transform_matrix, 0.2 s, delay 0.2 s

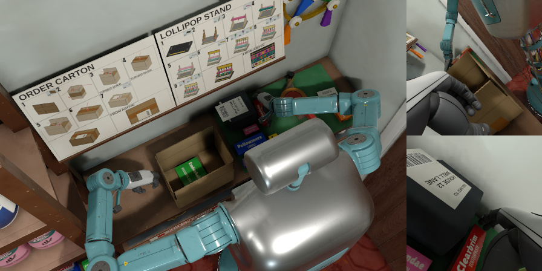R 484 -213 33, 2 8 -100, 99 -13 0, 96, tips 15 -25 116, 21 118 117, 4 118 118. L 335 337 211, 0 -7 -100, -3 100 -7, 24, tips 15 -27 124, 21 -66 125, 4 -66 125. Base. Camera -220 329 1648, 40 -16 -90, -46 -89 -5
right matrix: 0.129 0.992 0.016 0.484 0.988 -0.130 0.085 -0.213 0.086 0.005 -0.996 0.033; gripper: 0.096; thumb: 0.015 -0.025 0.116; index: 0.021 0.118 0.117; middle: 0.004 0.118 0.118
left matrix: -1.000 -0.028 -0.002 0.335 -0.028 0.997 -0.068 0.337 0.003 -0.068 -0.998 0.211; gripper: 0.024; thumb: 0.015 -0.027 0.124; index: 0.021 -0.066 0.125; middle: 0.004 -0.066 0.125
base: 0.000 0.000 0.000

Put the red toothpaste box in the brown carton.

right matrix: 0.136 0.990 0.021 0.484 0.987 -0.138 0.085 -0.214 0.087 0.009 -0.996 0.022; thumb: 0.015 -0.019 0.119; index: 0.021 0.108 0.122; middle: 0.004 0.111 0.122
left matrix: -1.000 -0.028 -0.001 0.335 -0.028 0.997 -0.068 0.337 0.003 -0.068 -0.998 0.212; middle: 0.004 -0.067 0.125
